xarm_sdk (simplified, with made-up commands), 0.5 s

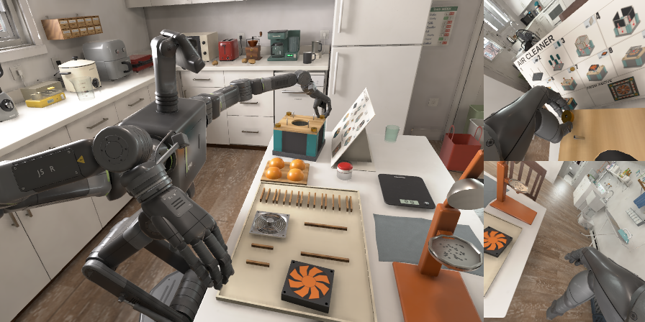R 275 -456 1068, 0 0 -100, 94 -35 0, 96, tips 15 -12 123, 21 106 124, 4 106 125, -13 107 122, -28 104 102. L 516 689 916, 0 1 -100, -96 -28 -1, 17, tips 15 -32 123, 23 -66 125, 4 -62 124, -10 -43 56, -22 -42 50. Base. Camera 444 -799 1452, -21 86 -47, 98 20 -6
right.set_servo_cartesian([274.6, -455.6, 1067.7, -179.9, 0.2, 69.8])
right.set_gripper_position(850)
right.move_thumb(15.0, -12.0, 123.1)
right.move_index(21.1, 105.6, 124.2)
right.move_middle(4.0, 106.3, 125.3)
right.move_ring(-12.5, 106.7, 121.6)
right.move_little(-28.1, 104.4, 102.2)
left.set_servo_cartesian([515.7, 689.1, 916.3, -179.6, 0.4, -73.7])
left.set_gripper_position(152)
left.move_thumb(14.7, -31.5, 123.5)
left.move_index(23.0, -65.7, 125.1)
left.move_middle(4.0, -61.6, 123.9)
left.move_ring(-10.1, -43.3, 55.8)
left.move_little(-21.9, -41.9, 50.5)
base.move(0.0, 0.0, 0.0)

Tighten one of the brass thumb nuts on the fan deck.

right.set_servo_cartesian([274.8, -455.2, 1067.9, -179.9, 0.2, 69.8])
left.set_servo_cartesian([516.6, 689.4, 916.7, -180.0, 0.1, -75.2])
left.set_gripper_position(204)
left.move_thumb(14.8, -27.9, 123.1)
left.move_index(22.9, -68.9, 125.2)
left.move_middle(3.9, -64.8, 124.2)
left.move_ring(-10.4, -42.7, 56.1)
left.move_little(-21.5, -41.9, 50.4)
base.move(-0.1, 0.0, 0.0)
